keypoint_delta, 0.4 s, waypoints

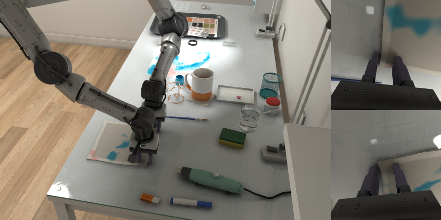R -67 867 839, 0 100 0, -99 0 15, 32. L -40 868 1015, 0 100 0, -99 0 14, 32. Base. Camera 889, 0 61 79, 100 -1 0

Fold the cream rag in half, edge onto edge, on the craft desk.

R500508500500500500500500500 L500508501500500498500500498 B500500500
